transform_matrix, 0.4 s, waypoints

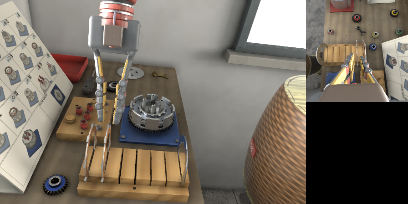R 564 181 969, -8 37 -92, 97 22 0, 18. Base. Camera 432 551 1256, 11 -83 -55, -97 -20 12
matrix: -0.209 0.974 -0.083 0.564 0.900 0.225 0.374 0.181 0.383 0.003 -0.924 0.969; gripper: 0.018
base: 0.000 0.000 0.000

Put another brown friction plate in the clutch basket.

matrix: -0.200 0.976 -0.081 0.563 0.902 0.216 0.373 0.190 0.382 0.002 -0.924 0.945
